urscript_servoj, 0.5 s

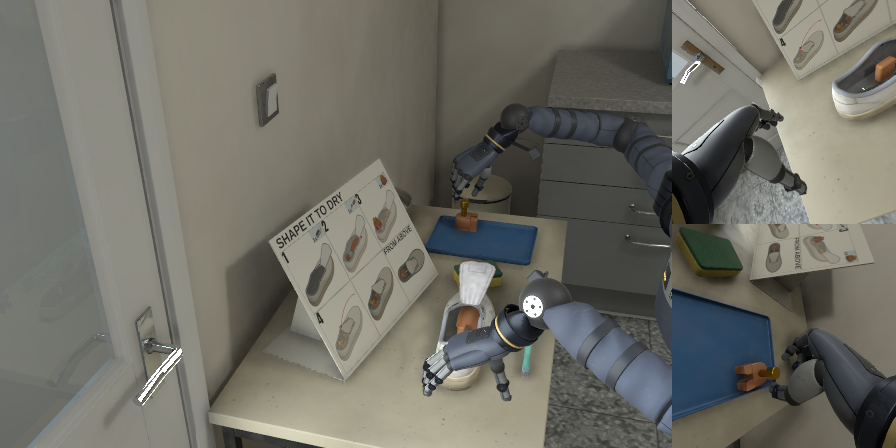R joints 99 82 -85 105 93 -63 -25, 526 -402 99, 21 -22 -95, 72 69 0, 26, tips 15 18 124, 15 75 126, 6 43 74, -10 41 66, -21 39 60. L joints 110 79 -93 118 83 -71 33, 490 333 111, 0 -2 -100, -99 14 0, 96, tips 15 13 123, 21 -106 124, 4 -106 125, -13 -107 122, -28 -105 102. Torso joints 504. Camera 485 1271 905, 19 -86 -47, -98 -20 -4
servoj([1.7284, 1.4225, -1.4799, 1.8412, 1.6187, -1.0983, -0.4320]) # right
rq_move(187) # right
set_thumb([0.015, 0.018, 0.124]) # right
set_index([0.015, 0.075, 0.126]) # right
set_middle([0.006, 0.043, 0.074]) # right
set_ring([-0.010, 0.041, 0.066]) # right
set_little([-0.021, 0.039, 0.060]) # right
servoj([1.9193, 1.3838, -1.6159, 2.0604, 1.4450, -1.2399, 0.5768]) # left
rq_move(0) # left
set_thumb([0.015, 0.013, 0.123]) # left
set_index([0.021, -0.106, 0.124]) # left
set_middle([0.004, -0.106, 0.125]) # left
set_ring([-0.013, -0.107, 0.122]) # left
set_little([-0.028, -0.105, 0.102]) # left
set_torso([0.504])

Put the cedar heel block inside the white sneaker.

servoj([1.6861, 1.4307, -1.4970, 1.8320, 1.6077, -1.0422, -0.4541]) # right
set_index([0.015, 0.075, 0.125]) # right
set_ring([-0.010, 0.041, 0.067]) # right
set_little([-0.021, 0.039, 0.059]) # right
set_thumb([0.015, 0.012, 0.123]) # left
set_ring([-0.013, -0.106, 0.122]) # left
set_little([-0.028, -0.104, 0.103]) # left
